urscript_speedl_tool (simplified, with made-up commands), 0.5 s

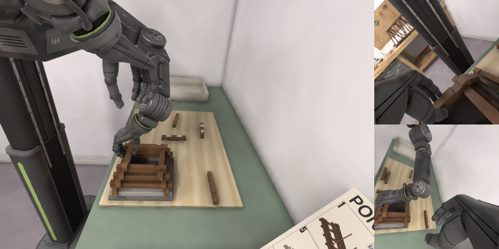R -94 159 338, -1 100 -1, 58 1 82, 24, tips 12 21 105, 17 58 105, 3 58 105, -11 58 103, -23 60 91. L -157 431 518, 2 100 0, 100 -2 -4, 20, tips 13 -22 105, 18 -54 106, 4 -54 105, -11 -52 102, -23 -50 91. Base. Camera 556, 4 52 85, 100 -8 0

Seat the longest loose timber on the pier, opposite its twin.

right: speedl(in_tool([0.138, 0.157, 0.134, 0.15, -0.03, -0.49]), a=5)
right: rq_move(179)
right: set_thumb([0.000, 0.000, 0.000])
right: set_index([0.000, 0.000, 0.000])
right: set_middle([0.000, 0.000, 0.000])
right: set_ring([0.000, 0.000, 0.000])
right: set_little([0.000, 0.000, 0.000])
left: speedl(in_tool([0.165, 0.034, -0.132, 0.01, 0.02, -0.84]), a=5)
left: rq_move(166)
left: set_thumb([0.000, 0.002, 0.000])
left: set_index([0.000, -0.004, 0.000])
left: set_middle([0.000, -0.005, 0.002])
left: set_ring([0.002, -0.010, 0.000])
left: set_little([0.000, -0.017, 0.000])
set_base([0.000, 0.000, 0.000])
